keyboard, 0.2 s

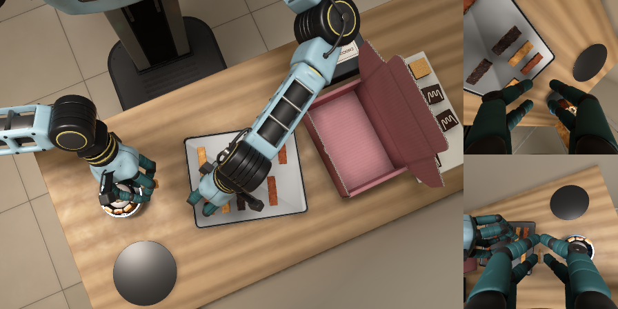R -168 865 47, 32 85 -41, -94 25 -22, 0, tips 19 -8 130, 19 6 130, -19 11 132, -19 -11 132. L -46 941 45, -34 93 -15, -51 -32 -80, 24, tips 19 20 130, 19 -20 131, -19 -20 130, -19 19 131. Base. Camera 1060, 1 99 13, 100 -1 0

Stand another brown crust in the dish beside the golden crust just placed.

R> a13 f6 s1 k1 q4 j6 L> d1 f9 s8 k6 e12 l9 thumb 0 -1 0
